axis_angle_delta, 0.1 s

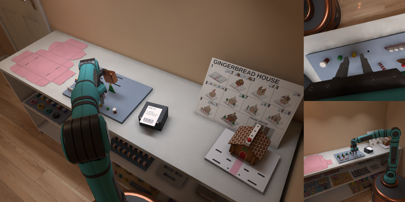R 549 260 54, 0 0 -100, 31 95 0, 33. Camera -227 -277 959, 66 21 -72, 25 -97 -5

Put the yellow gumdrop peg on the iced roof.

position: 0.0 0.0 -0.4
